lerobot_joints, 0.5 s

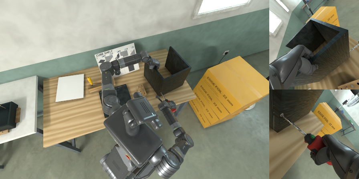R joints 44 6 -76 83 5 -86 83, 467 33 798, 3 -3 -100, 98 -19 4, 0, tips 17 38 119, 20 50 120, 5 43 119, -11 46 119, -28 61 110. L joints 71 60 -67 90 78 -60 3, 551 326 1025, 0 0 -100, -91 41 0, 8, tips 12 -31 124, 20 -55 125, 2 -53 124, -12 -51 121, -27 -51 108. Torso joints 359. Base. Camera -120 -148 2033, 34 38 -86, 73 -68 -2
{"right_j1.pos": 44.1, "right_j2.pos": 6.1, "right_j3.pos": -76.4, "right_j4.pos": 82.5, "right_j5.pos": 4.5, "right_j6.pos": -85.6, "right_j7.pos": 83.3, "right_grip.pos": 0, "right_thumb_x.pos": 17.2, "right_thumb_y.pos": 38.1, "right_thumb_z.pos": 119.5, "right_index_x.pos": 20.0, "right_index_y.pos": 49.8, "right_index_z.pos": 120.3, "right_middle_x.pos": 5.0, "right_middle_y.pos": 43.2, "right_middle_z.pos": 119.2, "right_ring_x.pos": -11.2, "right_ring_y.pos": 46.2, "right_ring_z.pos": 118.9, "right_little_x.pos": -27.9, "right_little_y.pos": 61.4, "right_little_z.pos": 109.7, "left_j1.pos": 71.4, "left_j2.pos": 60.1, "left_j3.pos": -66.6, "left_j4.pos": 89.7, "left_j5.pos": 78.0, "left_j6.pos": -59.7, "left_j7.pos": 3.5, "left_grip.pos": 9, "left_thumb_x.pos": 12.3, "left_thumb_y.pos": -30.8, "left_thumb_z.pos": 123.9, "left_index_x.pos": 20.1, "left_index_y.pos": -55.3, "left_index_z.pos": 125.4, "left_middle_x.pos": 2.1, "left_middle_y.pos": -53.2, "left_middle_z.pos": 124.4, "left_ring_x.pos": -12.1, "left_ring_y.pos": -51.0, "left_ring_z.pos": 121.0, "left_little_x.pos": -26.6, "left_little_y.pos": -50.5, "left_little_z.pos": 108.3, "t1.pos": 358.8, "forward.pos": 0.0, "left.pos": 0.0, "turn_left.pos": 0.0}

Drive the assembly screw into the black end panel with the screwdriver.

{"right_j1.pos": 45.0, "right_j2.pos": 4.1, "right_j3.pos": -75.5, "right_j4.pos": 80.3, "right_j5.pos": 7.0, "right_j6.pos": -85.8, "right_j7.pos": 81.5, "right_grip.pos": 0, "right_thumb_x.pos": 20.0, "right_thumb_y.pos": 67.1, "right_thumb_z.pos": 104.5, "right_index_x.pos": 19.0, "right_index_y.pos": 32.7, "right_index_z.pos": 114.3, "right_middle_x.pos": 5.0, "right_middle_y.pos": 43.1, "right_middle_z.pos": 118.6, "right_ring_x.pos": -11.2, "right_ring_y.pos": 44.6, "right_ring_z.pos": 119.1, "right_little_x.pos": -27.1, "right_little_y.pos": 57.5, "right_little_z.pos": 108.9, "left_j1.pos": 71.1, "left_j2.pos": 59.7, "left_j3.pos": -66.9, "left_j4.pos": 90.1, "left_j5.pos": 78.3, "left_j6.pos": -59.5, "left_j7.pos": 3.8, "left_grip.pos": 0, "left_thumb_x.pos": 21.3, "left_thumb_y.pos": -77.8, "left_thumb_z.pos": 96.9, "left_index_x.pos": 18.7, "left_index_y.pos": -28.5, "left_index_z.pos": 110.8, "left_middle_x.pos": 4.9, "left_middle_y.pos": -42.1, "left_middle_z.pos": 118.6, "left_ring_x.pos": -11.1, "left_ring_y.pos": -46.0, "left_ring_z.pos": 119.0, "left_little_x.pos": -26.5, "left_little_y.pos": -50.5, "left_little_z.pos": 108.2, "t1.pos": 358.7, "forward.pos": 0.0, "left.pos": -0.1, "turn_left.pos": 0.0}
